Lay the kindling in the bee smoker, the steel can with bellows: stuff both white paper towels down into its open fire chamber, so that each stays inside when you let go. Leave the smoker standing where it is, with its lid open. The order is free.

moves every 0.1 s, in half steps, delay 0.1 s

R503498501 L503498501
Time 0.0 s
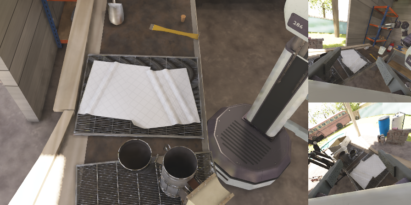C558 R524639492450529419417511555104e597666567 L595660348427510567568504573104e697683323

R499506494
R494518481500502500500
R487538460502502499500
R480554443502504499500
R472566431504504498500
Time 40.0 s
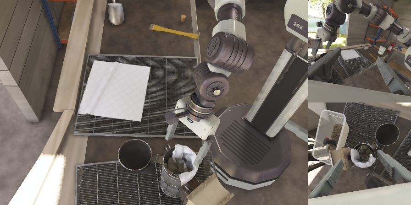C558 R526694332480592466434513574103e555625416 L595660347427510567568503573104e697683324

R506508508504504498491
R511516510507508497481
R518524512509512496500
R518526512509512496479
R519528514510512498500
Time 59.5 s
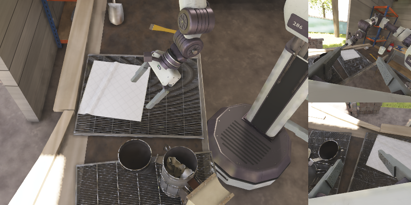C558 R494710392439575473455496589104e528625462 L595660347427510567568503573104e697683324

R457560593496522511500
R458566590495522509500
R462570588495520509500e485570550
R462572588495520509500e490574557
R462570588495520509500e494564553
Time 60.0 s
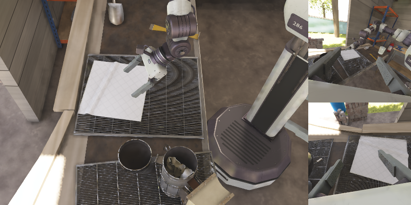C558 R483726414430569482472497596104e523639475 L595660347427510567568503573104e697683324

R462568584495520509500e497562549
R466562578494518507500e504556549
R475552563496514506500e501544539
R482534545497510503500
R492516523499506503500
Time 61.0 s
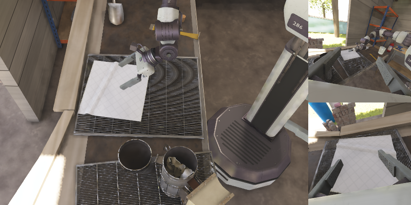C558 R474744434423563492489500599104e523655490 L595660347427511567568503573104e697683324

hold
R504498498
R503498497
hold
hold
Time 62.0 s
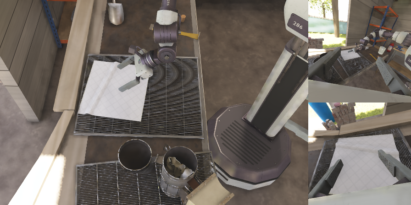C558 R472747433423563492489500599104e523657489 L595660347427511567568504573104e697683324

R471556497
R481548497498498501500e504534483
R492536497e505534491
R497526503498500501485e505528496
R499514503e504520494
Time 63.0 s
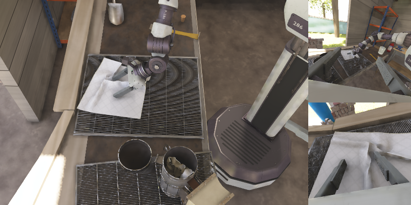C558 R465761432422562491489500599079e524668485 L595660347427510567568503573104e697683324

R496510502500500500490
R496510502499498498490
R496512502501498497490
R496512502501500497490
R496512502501500497490
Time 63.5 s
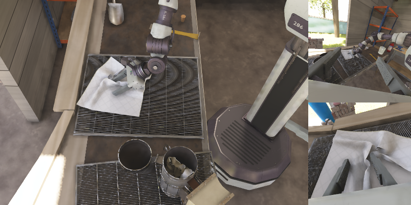C558 R464762432422562491489500599054e524668484 L595660347427510567568504573104e697683323

R495514504501500497490
R495514504499500498490
R498514505501500497490
R500514504501500497490
R502512504501498497490
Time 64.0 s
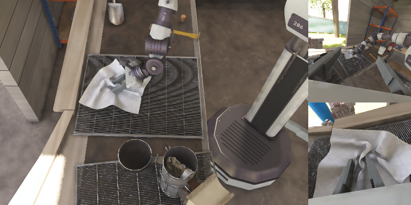C558 R462762432422562491489500599030e524669483 L595660347427510567568504573104e697683323

R502510504501498497490
R504510505501500497490
R504508505501500497491
R504508505501500497494
hold
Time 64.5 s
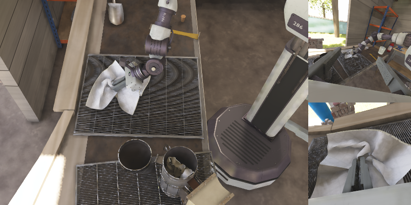C558 R462763432422562491489500599005e524669483 L595660347427510567568503573104e697683323

R502506504499500498495
hold
hold
R506486498
R508462488
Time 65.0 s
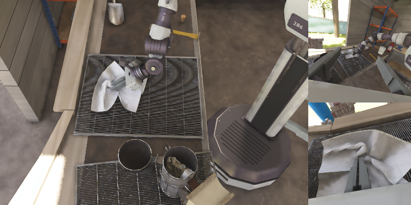C558 R463763432422563491489501599002e524669483 L595660347427510567568504573104e697683323

R511428476
R516406467
R523394457502496499500e492450491
R526394449502492499500
R532398438503484497500
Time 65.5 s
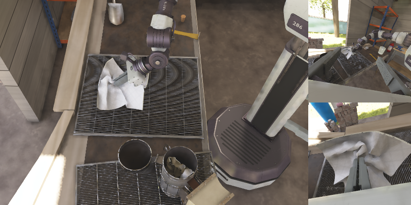C558 R466744424423563489487501599002e523661485 L595660348427511567568504573104e697683324

R539406429503476497500
R546412421502470495500
R551416417502466495500
R553418416503464492500
R553418416503464492500
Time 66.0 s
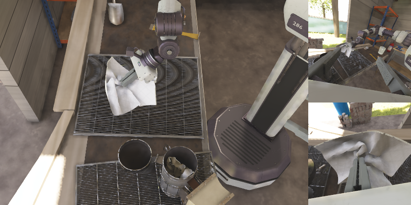C558 R476722405430566474465500593002e522650482 L595660347427510567568503573104e697683324

R552420419503466492500e503454471
R550424424502468495500e505454472
R542440440500472496500
R529456457501480497500
R516474478501488497500
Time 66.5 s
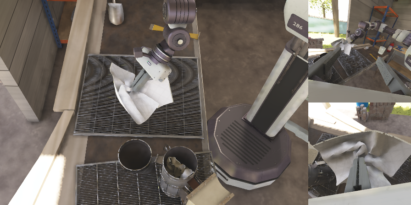C558 R488705387442570458441500581002e523639477 L595660347427510567568503573104e697683324

hold
hold
hold
hold
hold
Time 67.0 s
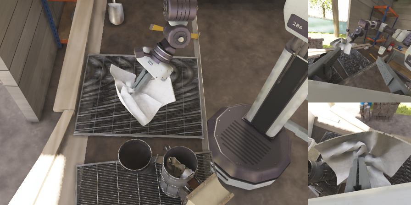C558 R489702385444571456438500579002e523637476 L595660347427511567568503573104e697683323

hold
hold
hold
hold
hold
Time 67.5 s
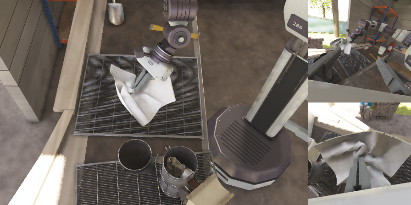C558 R489703385444571456438500579002e523637476 L595660347427510567568503573104e697683323

R512492488502498499500
R524482470503494497500
R540468446505490496500
R551458428508488492500
R559452415509486492500
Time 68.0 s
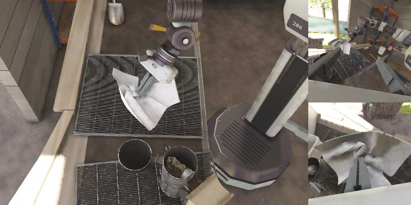C558 R494699378448573456435500576002e524635471 L595660348427511567568503573104e697683323

R562450412509484492500
R564456411510484493500e537460405
R564462411509484492500
R567476408511480491500
R569494407512478488500
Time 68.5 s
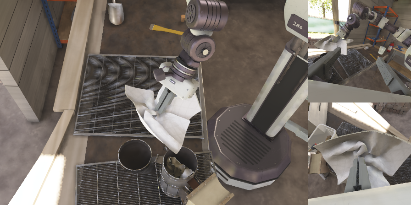C558 R509688355460580456425499566002e532625448 L595660347427510567568503573104e697683324

R569512407514476487500
R562528412514478487500
R550550430516482487500
R536566452517486488500
R516574476517492488500
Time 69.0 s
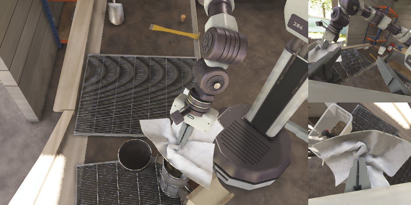C558 R524696333477590463415500552002e547626423 L595660347427510567568503573104e697683324

R503574492516498491500
R499570503512500493500
R502566504509500496500
R502554506504500498500
R503548507
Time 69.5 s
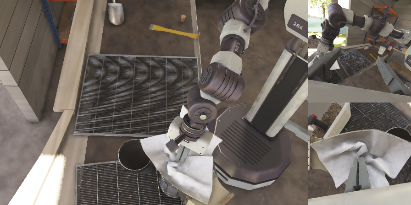C558 R525714330485595473413500550002e564639406 L595660347427510567568503573104e697683324

R500546511
R500550511
R501548508
R503546507
R505542507
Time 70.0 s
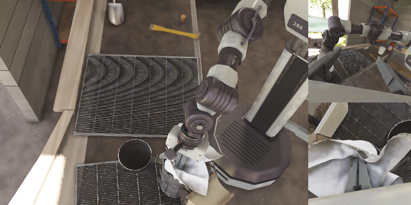C558 R525726330485595473413500550002e565648404 L595660347427510567568503573104e697683324

R503536507500500500518
R504524509
hold
R502496510
R502488510
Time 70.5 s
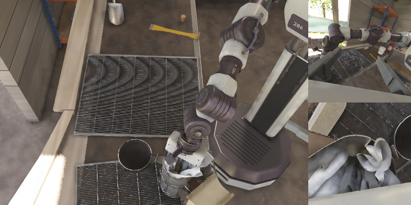C558 R525732330485595473413500550020e567653403 L595660347427510567568503573104e697683324

R506472513
R507454517
R509428520
R511412526500500500503
R512402523498500501500
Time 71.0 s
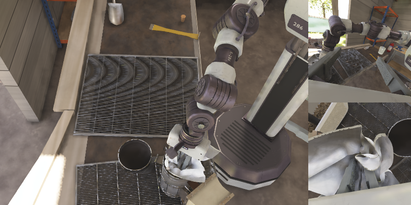C558 R526722331484595473413500550020e562646406 L595660347427510567568503573104e697683324

R510404518496500502533
R506410508493500503500
R501418502491500504540
R499432503491500504540
R501446506493500503540
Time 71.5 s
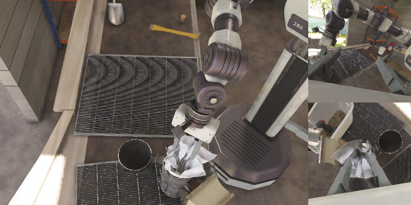C558 R527700333481593468413500550049e554631414 L595660347427510567568503573104e697683324

R501468508496500502540
R503488507498500501540
R502498506500500500532
hold
hold
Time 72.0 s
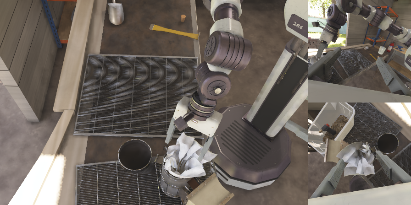C558 R527694333480592466413500550094e552627417 L595660347427510567568503573104e697683324

hold
hold
hold
R501498508
hold
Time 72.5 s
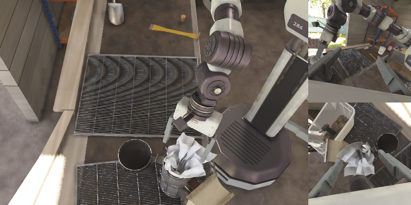C558 R527694333480592466413500550103e553627417 L595660347427510567568503573104e697683324

hold
hold
R510510518504500498500
R521524528507500495500e498498501
R529538537510500493500e495502504
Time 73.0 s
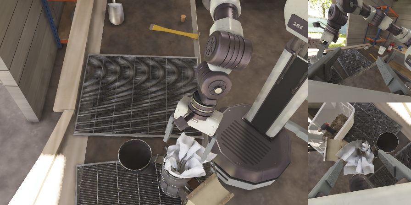C558 R528695335481592467413500550103e552627418 L595660347427510567568503573104e697683324

R529546537510500493500e495502504
R523556529508500494500
R512558519
R507556510
R502546506
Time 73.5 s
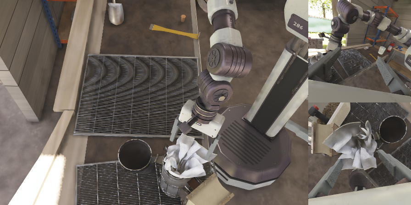C558 R533708341485595473413500550103e549629420 L595660347427510567568503573104e697683324

R502526504
R502510506
hold
R502498504500500500486
hold
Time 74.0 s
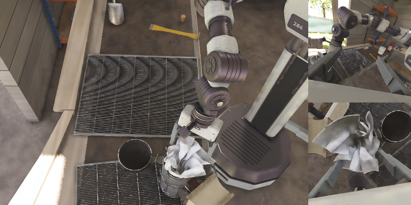C558 R533713341485595473413500550103e548633420 L595660347427510567568504573104e697683324

R499498503
hold
hold
hold
hold
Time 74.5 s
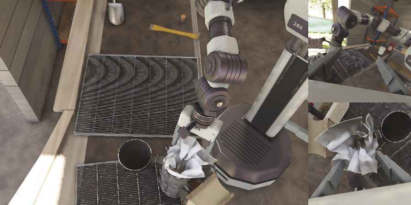C558 R533713341485595473413500550089e548633420 L595660347427510567568503573104e697683324

hold
hold
hold
hold
hold
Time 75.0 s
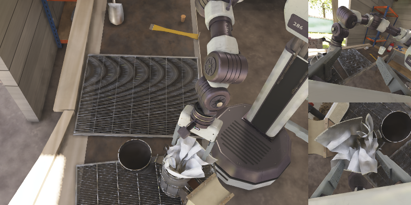C558 R533713341485595473413500550089e548633420 L595660347427510567568503573104e697683324

hold
hold
hold
hold
hold
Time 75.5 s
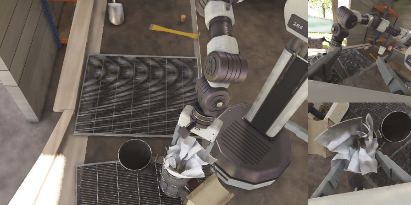C558 R533713341485595473413500550089e548633420 L595660347427510567568503573104e697683324

hold
hold
hold
hold
hold
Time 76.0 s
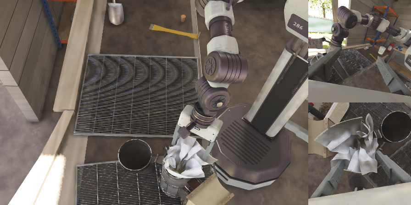C558 R533713341485595473413500550089e548633420 L595660347427510567568503573104e697683324

hold
hold
hold
hold
hold
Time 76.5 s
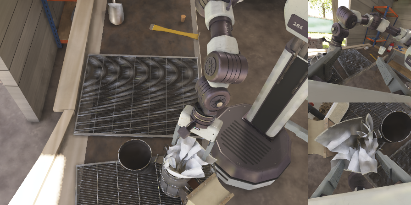C558 R533713341485595473413500550089e548633420 L595660347427510567568503573104e697683324

hold
hold
hold
hold
hold
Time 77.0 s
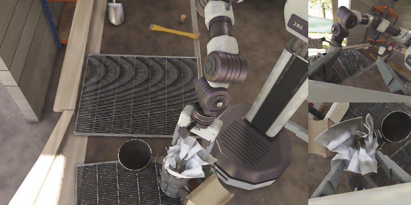C558 R533713341485595473413500550089e548633420 L595660347427510567568503573104e697683324

hold
hold
hold
hold
hold
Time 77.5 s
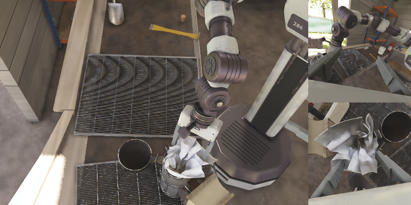C558 R533713341485595473413500550089e548633420 L595660347427510567568503573104e697683324

hold
hold
hold
hold
hold
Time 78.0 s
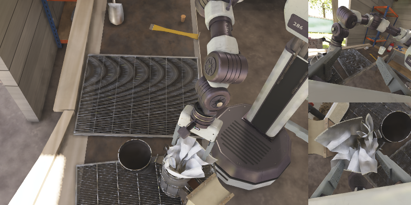C558 R533713341485595473413500550089e548633420 L595660347427510567568503573104e697683324

hold
hold
hold
hold
hold
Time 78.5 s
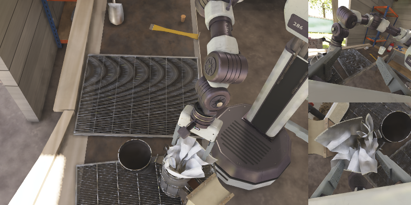C558 R533713341485595473413500550089e548633420 L595660347427510567568503573104e697683324

hold
hold
hold
R502498504500500500490
R502498504500500500490
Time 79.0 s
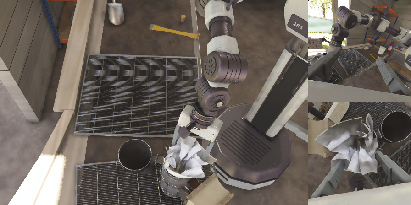C558 R533713341485595473413500550089e548633420 L595660347427510567568503573104e697683324

R501498502500500500490
R499498503500500500491
R500498504
hold
hold
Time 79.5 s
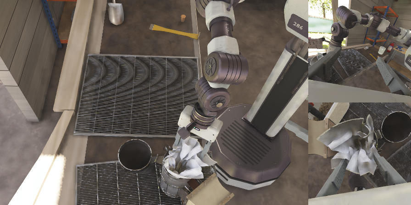C558 R533713340485595473413500550074e549633419 L595660347427510567568503573104e697683324

hold
hold
hold
hold
hold
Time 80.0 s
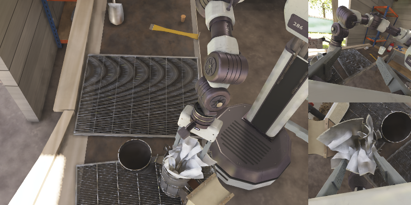C558 R533713340485595473413500550074e549633419 L595660347427510567568503573104e697683324

hold
hold
hold
hold
hold
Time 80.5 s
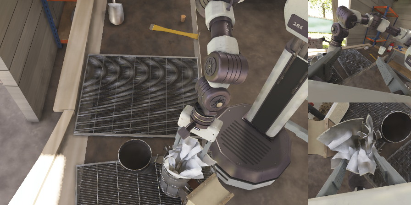C558 R533713340485595473413500550074e549633419 L595660347427510567568503573104e697683324

hold
hold
hold
hold
hold
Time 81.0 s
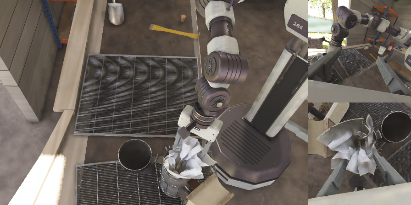C558 R533713340485595473413500550074e549633419 L595660347427510567568503573104e697683324

hold
hold
hold
hold
hold
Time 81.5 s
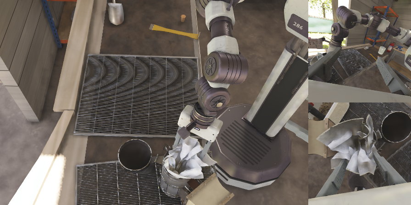C558 R533713340485595473413500550074e549633419 L595660347427510567568503573104e697683324

hold
hold
hold
hold
hold
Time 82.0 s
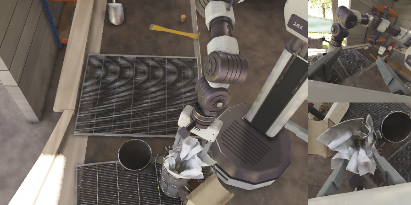C558 R533713340485595473413500550074e549633419 L595660347427510567568503573104e697683324

hold
hold
hold
hold
hold
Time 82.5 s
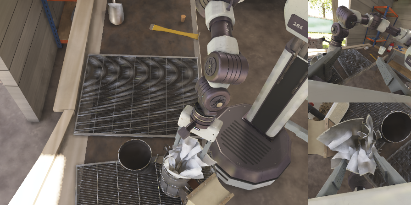C558 R533713340485595473413500550074e549633419 L595660347427510567568503573104e697683324

hold
hold
hold
hold
hold
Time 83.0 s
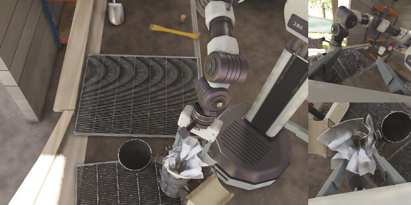C558 R533713340485595473413500550074e549633419 L595660347427510567568503573104e697683324

hold
hold
hold
hold
hold
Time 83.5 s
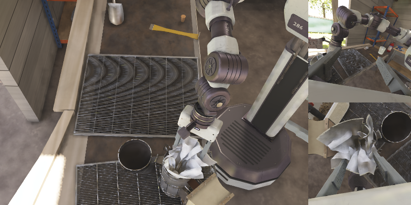C558 R533713340485595473413500550074e549633419 L595660347427510567568503573104e697683324

hold
hold
hold
R502498504500500500490
R502498504500500500490
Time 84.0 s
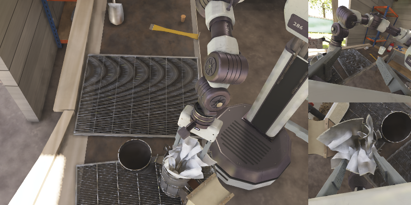C558 R533713340485595473413500550074e549633419 L595660347427510567568503573104e697683324

R499500503500500500490
R499502503500500500490
R499502503500500500490
R499502503498500501490
R499502503498500501490
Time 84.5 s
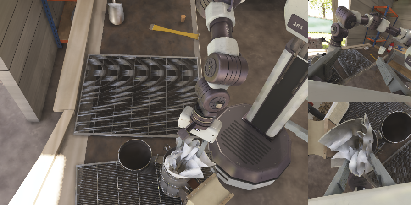C558 R533714340485595474413500550052e549633419 L595660347427510567568503573104e697683324

R499504503500500500490
R501504502500500500490
R501506502500500500490
R501504502500500500490
R500502504500500500490
